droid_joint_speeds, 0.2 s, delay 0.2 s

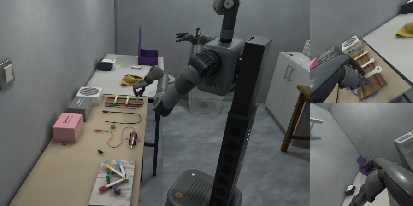R joints -8 16 40 138 -144 58 -109, 506 -376 385, 88 40 -26, 43 -90 10, 96, tips 17 -13 122, 29 106 123, 6 107 125, -18 107 121. L joints 29 18 -54 97 -4 -92 93, 559 22 64, 8 -11 -99, -86 -51 -1, 0, tips 24 -37 125, 25 -61 124, 6 -36 73, -12 -33 68. Torso joints 671. Camera -317 1295 818, 45 -76 -46, -85 -53 5

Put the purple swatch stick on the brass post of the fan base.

[0.00, 0.00, 0.00, -0.01, 0.00, 0.00, 0.00, 0.00, 0.000, 0.000, 0.000, 0.000, 0.000, 0.000, 0.000, 0.000, 0.000, 0.000, 0.000, 0.000, -0.50, 0.58, 0.30, 0.77, 0.08, 0.00, -0.34, 1.00, 0.000, 0.000, 0.000, 0.000, 0.000, 0.000, 0.000, 0.000, 0.000, 0.000, 0.000, 0.000, 0.000]
